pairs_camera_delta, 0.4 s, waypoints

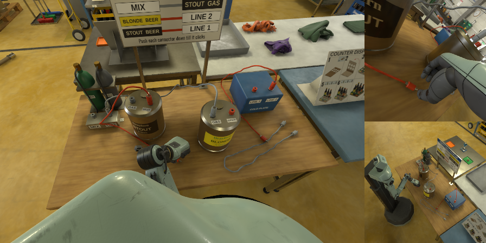R -20 160 774, 11 60 79, 58 -69 44, 34, tips 19 29 148, 31 83 150, 8 83 150, -13 48 80. Base. Head 49 54. Camera 798, 0 -59 -81

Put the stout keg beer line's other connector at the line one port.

position x=-9 y=+16 z=+42 rotation rx=-3.2 ry=+1.8 rz=-5.1 grip=+1 thumb thumb_x=+0 thumb_y=+0 thumb_z=+0 index index_x=+0 index_y=-1 index_z=+0 middle middle_x=+0 middle_y=-1 middle_z=+0 ring ring_x=+0 ring_y=+0 ring_z=+0 | base forward=+0 left=+0 turn_left=+0.0
